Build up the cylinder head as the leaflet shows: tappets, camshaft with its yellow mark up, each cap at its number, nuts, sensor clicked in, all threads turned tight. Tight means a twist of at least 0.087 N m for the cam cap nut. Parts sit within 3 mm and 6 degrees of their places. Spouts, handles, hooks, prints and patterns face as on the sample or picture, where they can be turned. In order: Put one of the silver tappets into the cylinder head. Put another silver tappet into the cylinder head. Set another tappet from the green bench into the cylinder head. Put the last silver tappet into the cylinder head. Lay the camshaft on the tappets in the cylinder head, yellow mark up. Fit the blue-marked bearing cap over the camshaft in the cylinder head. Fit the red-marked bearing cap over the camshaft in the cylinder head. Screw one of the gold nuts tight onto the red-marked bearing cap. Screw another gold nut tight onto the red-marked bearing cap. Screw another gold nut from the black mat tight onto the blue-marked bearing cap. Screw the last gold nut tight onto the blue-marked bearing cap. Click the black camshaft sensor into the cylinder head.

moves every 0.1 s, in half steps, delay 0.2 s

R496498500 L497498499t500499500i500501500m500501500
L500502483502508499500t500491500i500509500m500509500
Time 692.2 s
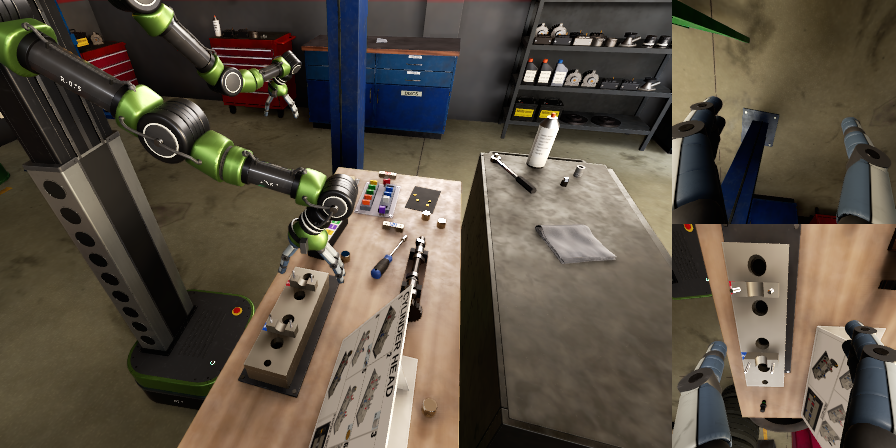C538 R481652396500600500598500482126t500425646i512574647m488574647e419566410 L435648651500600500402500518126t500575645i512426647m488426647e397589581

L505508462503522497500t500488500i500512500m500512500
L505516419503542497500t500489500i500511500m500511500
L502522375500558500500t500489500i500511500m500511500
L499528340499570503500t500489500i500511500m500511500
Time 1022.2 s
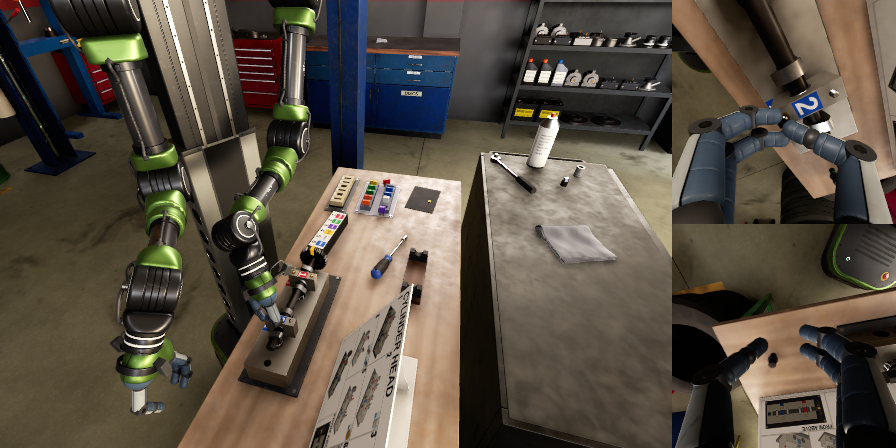C538 R414664330500600500539499592035t500473646i512525647m488525647e394607429 L454670376500600500561500421000t500507629i512490631m488499627e466600473

Lt500485489i500515491m500506496
Lt500484487i500517490m500507495
Lt500482485i500518488m500508494
hold
L500498504500502500500i500519488m500508494
L500498504500512500500
L500498504500522500500
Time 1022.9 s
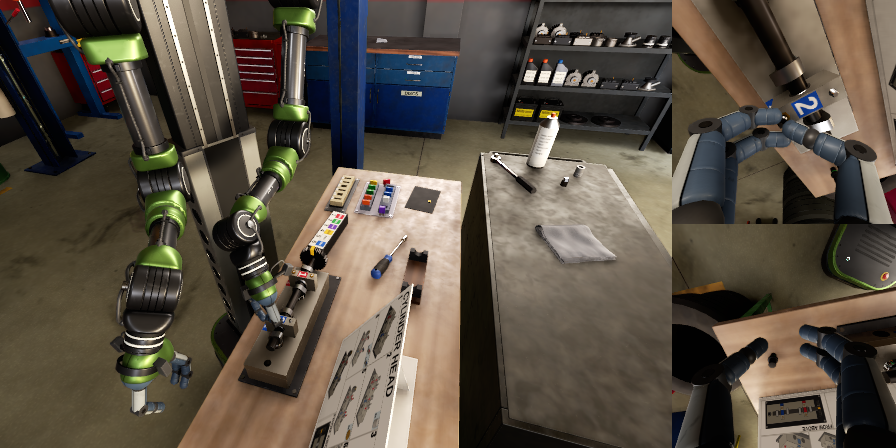C538 R414664330500600500539499592035t500473646i512525647m488525647e394607429 L454670376500600500560500420000t500507628i512489631m488501627e466600473

L500498504500530500500
L498498505500534500500
L498498505500536500500
L498498505500536500500
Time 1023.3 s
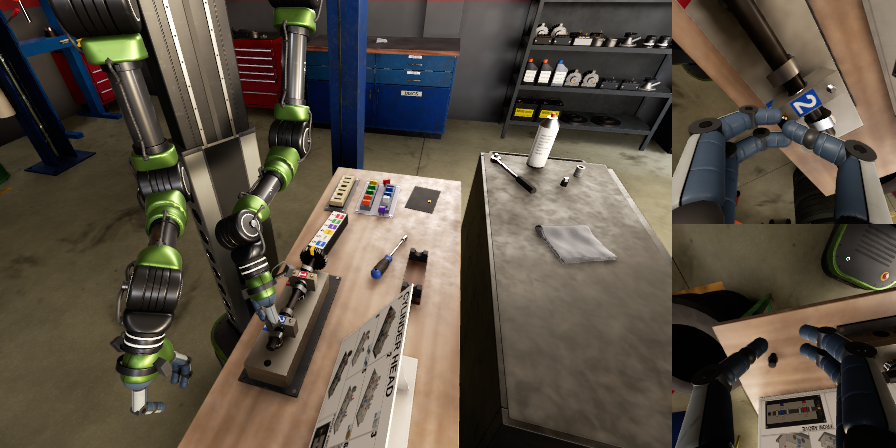C538 R414664330500600500539499592035t500473646i512525647m488525647e394607429 L454670376500600500549500413000t500507628i512489631m488501627e467601475

L498498507498536501500
L498498507498536501500
L498498507498538501500
L498498507500536500500
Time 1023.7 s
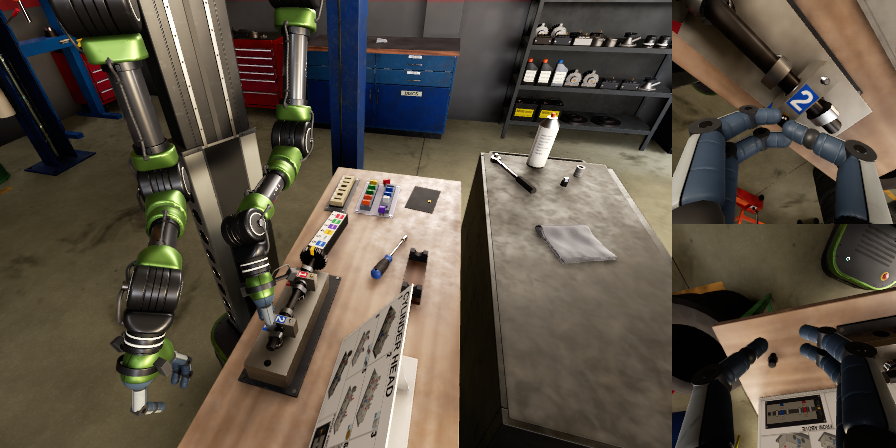C538 R414664330500600500539499592035t500473646i512525647m488525647e394607429 L454670377500600500532500405000t500507628i512489632m488501627e469602477

L498500507500526500500
hold
L500500504t500482486i500521486
hold
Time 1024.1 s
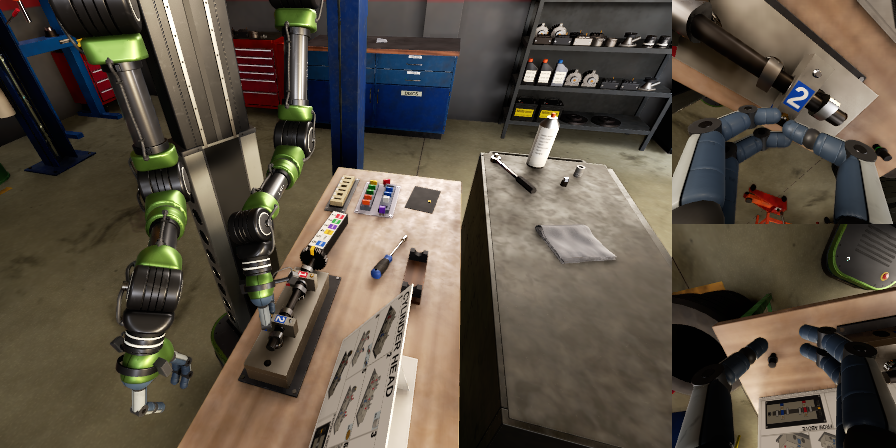C538 R414664330500600500539499592035t500473646i512525647m488525647e394607429 L454670377500600500517500401000t500507628i512488632m488501627e469602478

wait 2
L498498505t500490494i500512494m500504498
Lt500501500i500501500m500501500
L498494505t500502500i500499500m500498500
L500492504t500503500i500497500m500497500
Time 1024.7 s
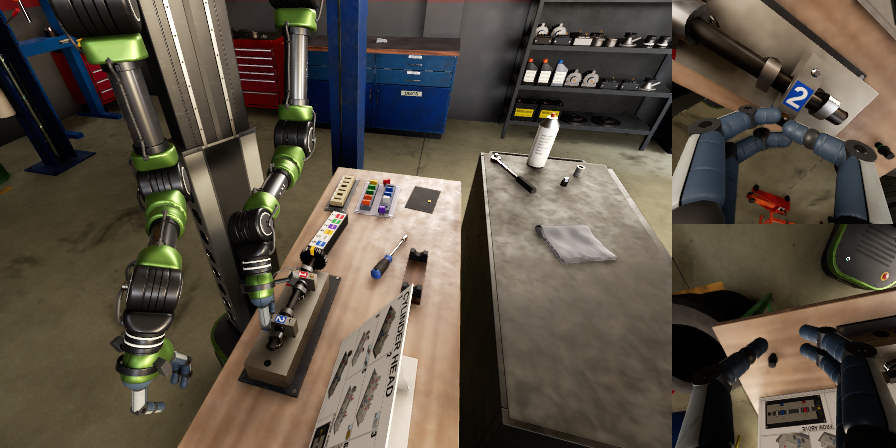C538 R414664330500600500539499592035t500473646i512525647m488525647e394607429 L454669377500600500516500401000t500507629i512489632m488501627e469602478

Lt500504500i500494500m500493500
L501492502t500506500i500495499m500488502
Li500498499m500488503
Li500500499
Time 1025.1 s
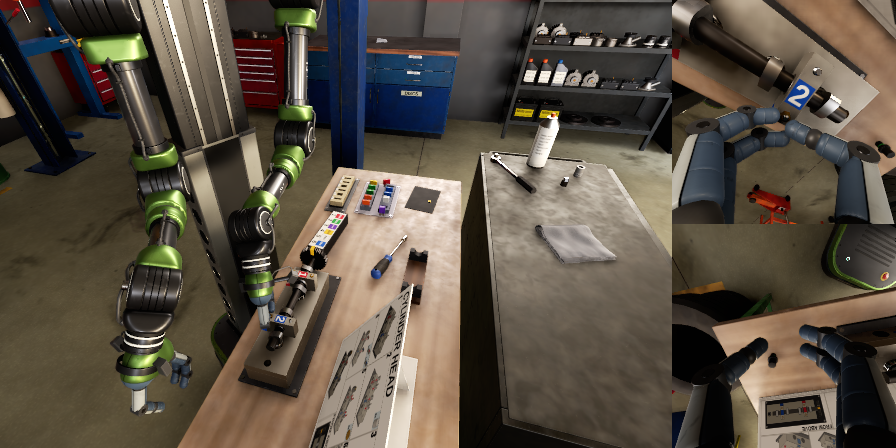C538 R414664330500600500539499592035t500473646i512525647m488525647e394607429 L454669377500600500516500401005t500512629i512485632m488495628e469602479

Lm500495501
Lt500501501m500497501
hold
hold
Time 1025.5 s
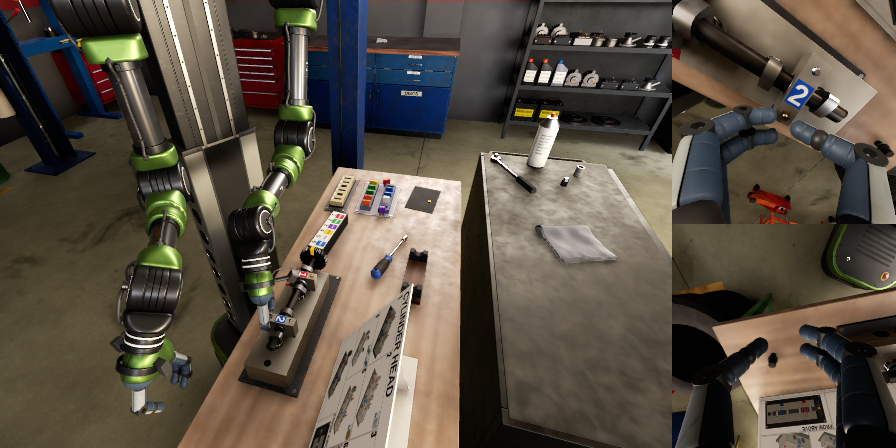C538 R414664330500600500539499592035t500473646i512525647m488525647e394607429 L454668377500600500516500401013t500515629i512484631m488486630e469602478

L501472504t500501500i500500499m500499500
L506450510500492500500t500501500m500499500
L527442530500462500500
L547452555500428500500
L565468574500402500500
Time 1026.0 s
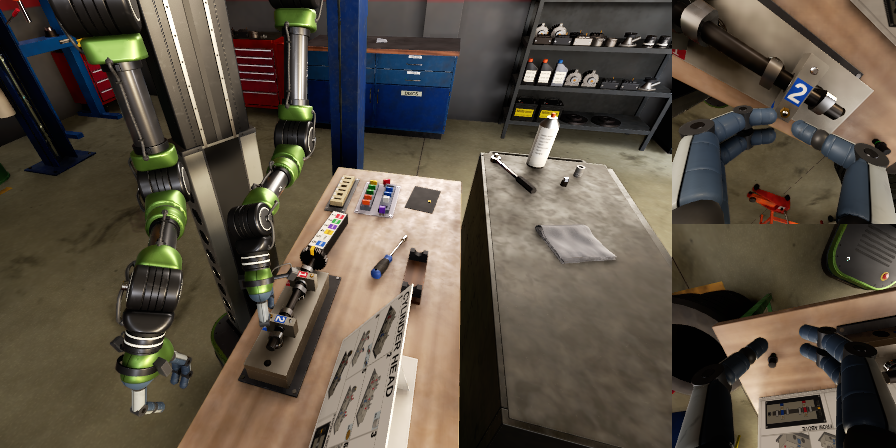C538 R414664330500600500539499592035t500473646i512525647m488525647e394607429 L455663378500600500521500402015t500517630i512485630m488485631e470603480

L575480583499386498500
L580490587499380498500
L581494589499376498500
L581494589499376498500
